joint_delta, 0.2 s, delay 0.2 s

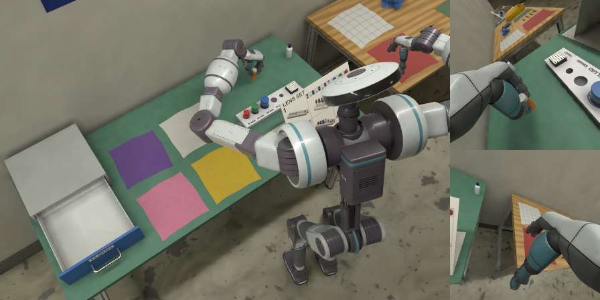R joints 70 107 -50 131 70 -52 47, 518 -502 281, 0 0 -100, 99 -15 0, 119, tips 21 -14 152, 30 130 154, 6 130 155. L joints 82 34 -57 80 84 -68 -38, 814 103 106, 0 1 -100, -31 95 0, 13, tips 21 -39 153, 30 -75 155, 6 -70 154. Torso joints 475. Base. Camera -620 606 1742, 52 -11 -85, -28 -96 -5

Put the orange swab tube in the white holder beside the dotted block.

R500500500500499500500500t500500500i500500500 L489512483597468511591487t501492498i499506498m500501499 B500500500
